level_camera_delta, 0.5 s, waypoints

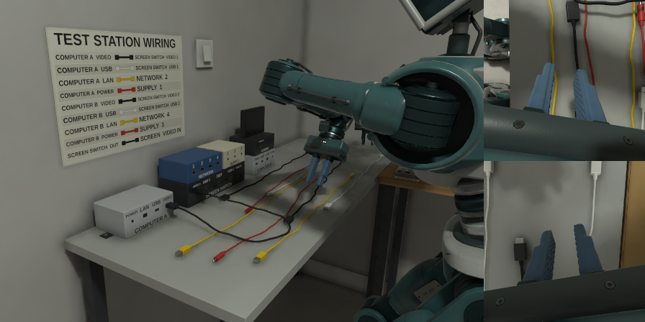R 509 331 1470, 16 87 47, 95 -1 -30, 24. L 204 333 979, -35 86 -37, -72 0 69, 24. Base. Camera 420, 0 27 96, 100 -1 0

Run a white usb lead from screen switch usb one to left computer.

R581520572501518500500 L547522522500480500500
